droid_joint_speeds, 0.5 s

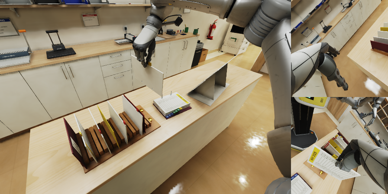R joints 109 56 -84 81 140 -82 -73, 648 -146 366, 17 -7 -98, -48 87 -14, 0, tips 18 45 133, 18 58 135, 7 48 68, -12 47 60. L joints 0 84 45 129 91 -99 35, 429 501 377, 0 0 -100, -100 -1 0, 104, tips 9 10 133, 25 -112 135, 6 -113 135, -11 -113 131. Torso joints 735. Base. Head -14 38. Camera 139 -17 586, 76 -19 -62, -24 -97 0

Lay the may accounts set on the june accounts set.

[-0.11, 0.57, -0.15, 0.97, -0.90, 0.44, -0.64, 1.00, 0.000, 0.000, 0.000, 0.000, 0.000, 0.000, 0.000, 0.000, 0.000, 0.000, 0.000, 0.000, 0.00, -0.01, 0.00, 0.00, 0.00, 0.00, -0.01, 0.00, 0.000, 0.000, 0.000, 0.000, 0.000, 0.000, 0.000, 0.000, 0.000, 0.000, 0.000, 0.000, 0.001, 0.000, 0.000, 0.000, 0.00, 0.00]
